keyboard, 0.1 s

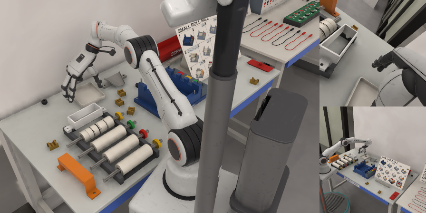R -353 893 1225, 1 100 0, -78 1 -63, 136, tips 21 -15 175, 34 148 177, 9 148 178, -14 57 94, -31 55 85. Base. Camera 1762, 0 63 78, 100 0 0

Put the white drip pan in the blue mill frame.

> d1 w9
